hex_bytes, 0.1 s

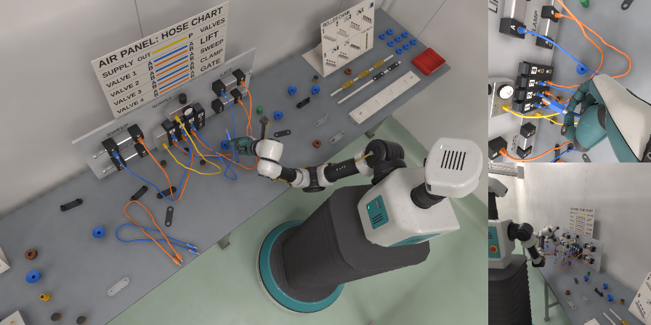R 68 1158 637, -92 36 13, 37 73 58, 0, tips 17 37 106, 19 53 108, 7 45 63, -10 43 56, -22 42 51. Base. Camera 2301, 10 90 43, 99 -11 0

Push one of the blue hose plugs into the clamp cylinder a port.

8439497D47268307D3FFF8037E98197FC80C818800800800800800800800800800800800800
